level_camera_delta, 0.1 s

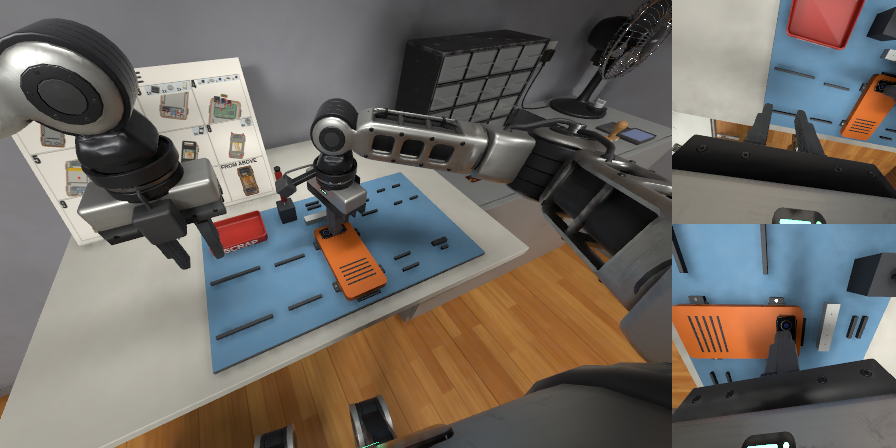R -3 366 329, -1 100 0, -62 -1 79, 0. L -182 265 191, 0 100 1, 91 0 40, 32. Base. Head -15 47. Camera 406, 0 74 68, 100 0 0

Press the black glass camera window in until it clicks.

R501514499499500499500 L500501501500500500500 B500500500 E499500
